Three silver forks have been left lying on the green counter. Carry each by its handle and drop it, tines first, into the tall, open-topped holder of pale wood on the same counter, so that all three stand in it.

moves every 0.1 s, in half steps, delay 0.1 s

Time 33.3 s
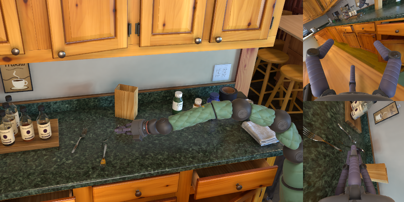C532 R473746571411535529467406511010e612700558 L683751419411507544543489589102e773683441

R504512502
R510502502
R518496504498500499500
R536492503497502497500
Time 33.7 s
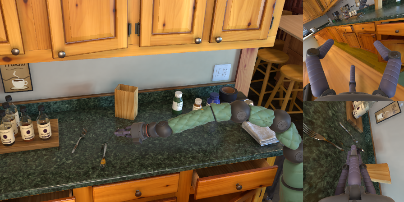C532 R473749571411535529467406511010e612702558 L683751419411507544543489589102e773683441

R549490503498502495500
R565488497497502492500
R573488489498502490500
R577488480496500489500
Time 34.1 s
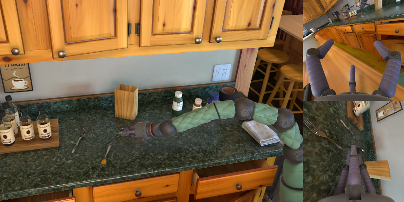C532 R480749571412537529465407512010e616697559 L683751419411507544543489589102e773683441

R576490469496500489500
R570490457496496489500
R563490448498494490500
R556490440497494492500
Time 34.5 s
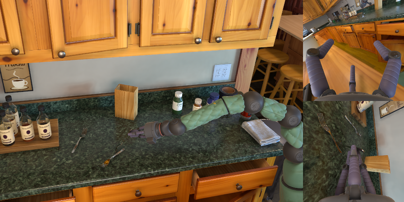C532 R491747567414543528460410514010e625689559 L683751419411507544544489589102e773683441

R548492434498492495500
R538494431498492495500
R527494435499490497500
R519494449499492497500
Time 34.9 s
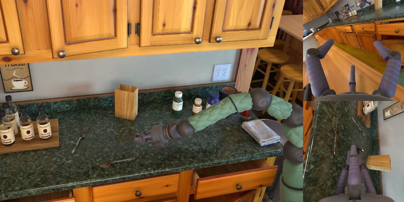C532 R499747556415546524456411513010e630684557 L683751419411507544543489589102e773683441

R512496464
R506496481
hold
hold
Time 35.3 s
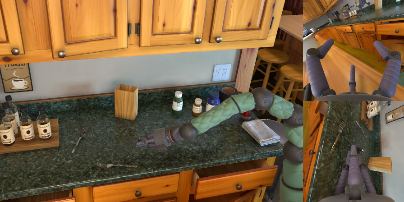C532 R501747549415548521454412512010e631683556 L683751419411507544543489589102e773683441

hold
hold
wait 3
R493490510500498504500
R480484520502498510500
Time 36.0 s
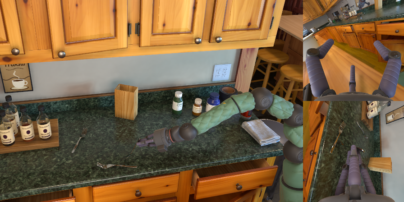C532 R501747549415548521454412512010e631683556 L683751419411507544543489589102e773683441

R455478541505498518500
R433480560507500523500
R412486577506500525500e444564507
R399494586507500527500
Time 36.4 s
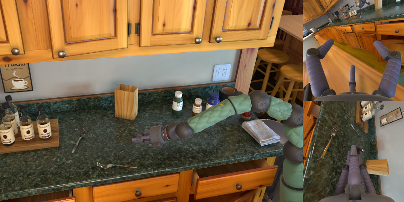C532 R493744555411539521462408509010e629686557 L684751419411507544543489589102e773683441

R391500589505500527500
R391508591505502527500
R391512589506502525500
R392516587506502525500
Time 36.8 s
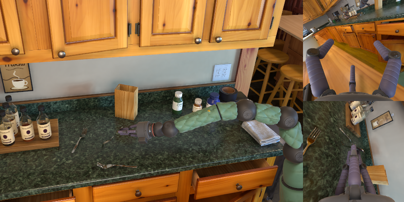C532 R476745569406526523475404507010e618700558 L683751419411507544543489589102e773683442

R403516579507500523500
R415518571506500520500
R428518562504500520500
R438514555503500517500e439620514
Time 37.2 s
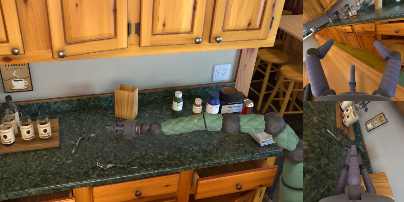C532 R460749582404515524486401503010e606722561 L683751419411507544543489589102e773683442

R445514548504500515500e446608513
R457510537503500512500e451590511
R470508528502502510500e463578505
R482504516501500507500e477556503
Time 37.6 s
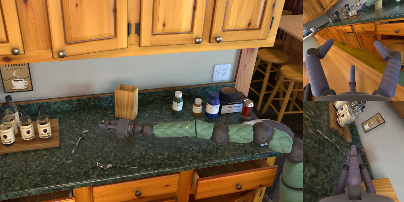C532 R450752589403507524493400502010e597739563 L683751419411507544543489589102e773683441

R493498510502500505500e488534501
R499496506e493522501
Re496512500
hold
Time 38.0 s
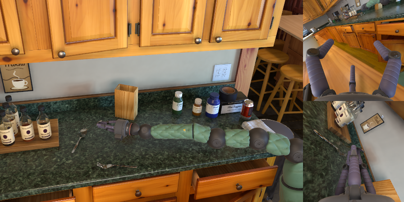C532 R448752591403505524495400501010e594745564 L683751419411507544543489589102e773683441

hold
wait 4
R506494501
hold
R506494501499500502500
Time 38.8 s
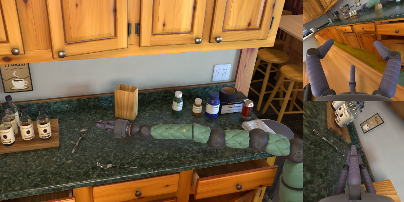C532 R448752591403505524496400501010e594746564 L683751419411507544543489589102e773683441

R506494501
hold
hold
hold
